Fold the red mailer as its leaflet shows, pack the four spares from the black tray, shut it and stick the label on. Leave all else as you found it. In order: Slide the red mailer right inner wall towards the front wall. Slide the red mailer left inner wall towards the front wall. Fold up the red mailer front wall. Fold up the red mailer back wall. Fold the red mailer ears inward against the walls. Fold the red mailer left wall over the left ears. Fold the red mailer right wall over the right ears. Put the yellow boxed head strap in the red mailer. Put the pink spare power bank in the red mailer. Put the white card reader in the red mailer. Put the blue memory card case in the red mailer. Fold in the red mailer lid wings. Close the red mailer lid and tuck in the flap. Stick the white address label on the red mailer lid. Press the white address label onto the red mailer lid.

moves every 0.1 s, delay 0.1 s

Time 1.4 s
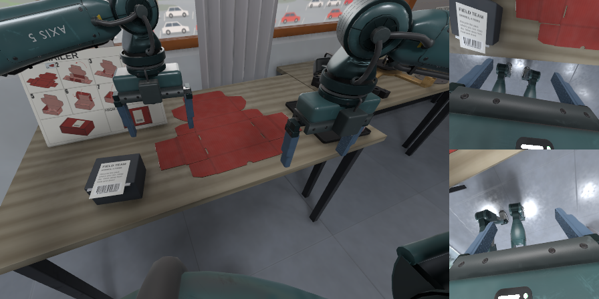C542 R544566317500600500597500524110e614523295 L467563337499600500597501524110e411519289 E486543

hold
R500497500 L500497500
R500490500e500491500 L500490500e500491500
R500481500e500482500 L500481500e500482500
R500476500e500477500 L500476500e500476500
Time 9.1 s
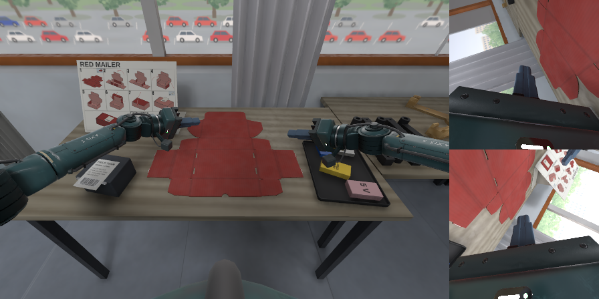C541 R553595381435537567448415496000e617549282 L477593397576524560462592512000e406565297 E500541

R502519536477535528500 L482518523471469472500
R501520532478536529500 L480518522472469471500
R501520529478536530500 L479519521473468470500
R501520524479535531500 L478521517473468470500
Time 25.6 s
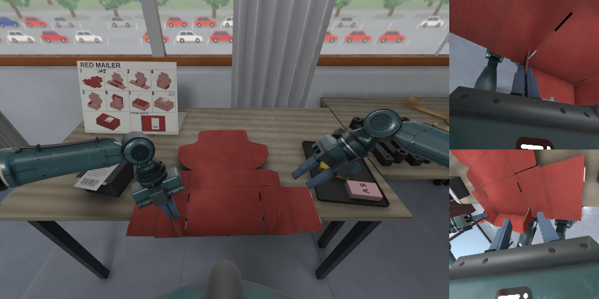C541 R554601336435576495576565498049e623552273 L468619320525596483592482535002e392552292 E500541

R502519538516469510500 L500506494514500500500
R497521534513472505500e457512544 L500505495512500500500
R494520530511475502500 L500504496511500500500
R496513518507484500500 L499505496512500500500
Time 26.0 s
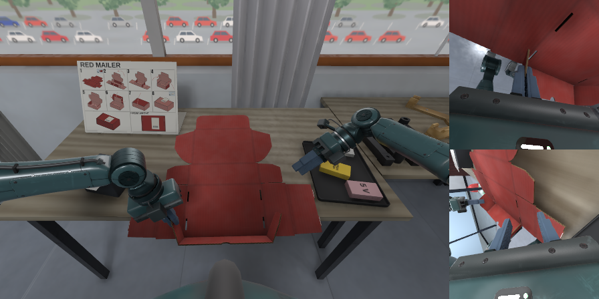C541 R555609353430568480555570545049e605559291 L468621317525597505592475530002e387552286 E500541

L499506496514500500500
R500501500 L500507495515500501500
L500508496515500501500
L500508497515500500500
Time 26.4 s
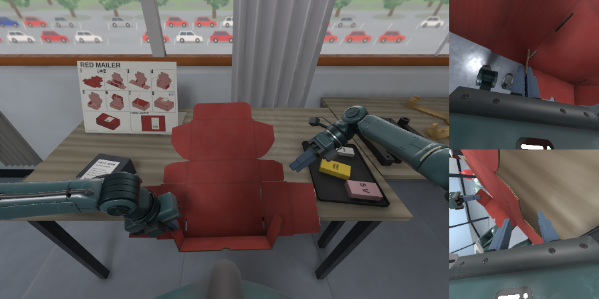C541 R555611354431569478553569550049e602560293 L468623315524594525592469524002e384555282 E500541

L499507497515500500500
L500504498510500500500
hold
hold
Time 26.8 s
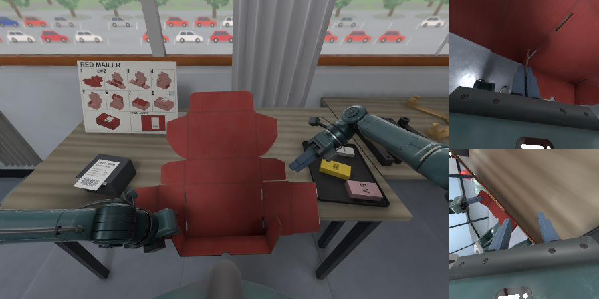C541 R554611354431569478553569550049e602560293 L468625314525589538592466520002e383558279 E500541

hold
R490498498504498500500
R480496496507497500500
R476497496
